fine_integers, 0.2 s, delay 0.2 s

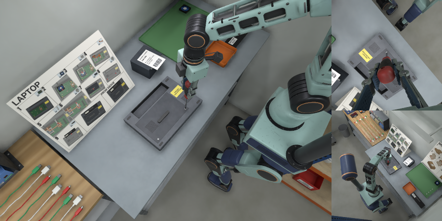R 373 179 198, 0 -1 -100, -89 46 0, 31. Base. Camera 179 574 884, 27 -36 -89, -79 -61 0
37291,17946,19844,16350,-26738,52,3131,0,0,0

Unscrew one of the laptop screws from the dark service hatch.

37284,17847,19080,17957,-25688,38,48,-4,19,0
